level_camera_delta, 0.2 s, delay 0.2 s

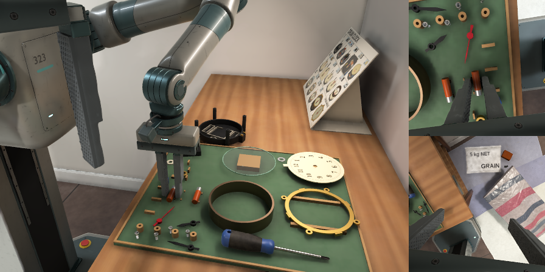R -157 159 214, 0 100 0, -74 0 -68, 128. L -79 483 616, 0 100 0, -98 0 21, 22. Base. Camera 508, 0 48 88, 100 0 0

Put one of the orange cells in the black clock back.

R500500500500500500500 L500498500500500500478 B500500500
